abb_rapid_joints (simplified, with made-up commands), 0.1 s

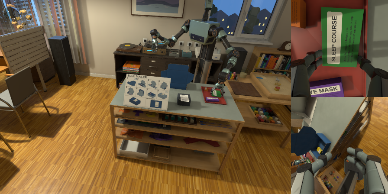R joints 38 12 87 44 -111 107, 602 -197 1096, 17 49 -85, 0 -87 -50, 38, tips 0 -28 145, 12 27 146, -12 27 147. L joints -9 55 68 63 -74 -68, 319 605 824, -8 -7 -99, -68 73 0, 85, tips 0 53 146, 12 -50 147, -12 -49 147. Torso joints 821. Base. Camera 1778 1536 1754, -44 -72 -54, -86 50 3
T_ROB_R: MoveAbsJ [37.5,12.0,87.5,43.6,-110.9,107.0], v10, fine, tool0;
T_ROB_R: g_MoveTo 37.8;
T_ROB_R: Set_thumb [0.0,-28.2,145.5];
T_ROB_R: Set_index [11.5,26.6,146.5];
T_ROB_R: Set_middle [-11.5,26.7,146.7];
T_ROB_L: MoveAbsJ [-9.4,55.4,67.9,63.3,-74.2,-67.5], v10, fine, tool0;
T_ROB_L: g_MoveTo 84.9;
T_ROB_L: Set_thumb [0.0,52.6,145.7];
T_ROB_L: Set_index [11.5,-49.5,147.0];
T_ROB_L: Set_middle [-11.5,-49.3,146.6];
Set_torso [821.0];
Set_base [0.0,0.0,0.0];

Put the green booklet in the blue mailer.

T_ROB_R: MoveAbsJ [37.5,12.1,87.5,43.6,-110.9,107.0], v10, fine, tool0;
T_ROB_R: g_MoveTo 37.6;
T_ROB_R: Set_thumb [0.0,-28.3,145.4];
T_ROB_R: Set_index [11.5,25.9,146.3];
T_ROB_R: Set_middle [-11.5,26.9,146.7];
T_ROB_L: MoveAbsJ [-11.5,58.0,70.8,65.9,-74.2,-65.6], v150, fine, tool0;
T_ROB_L: g_MoveTo 70.0;
T_ROB_L: Set_thumb [0.0,37.1,145.6];
T_ROB_L: Set_index [11.5,-37.5,147.0];
T_ROB_L: Set_middle [-11.5,-36.4,146.5];
Set_base [0.1,-0.2,0.0];
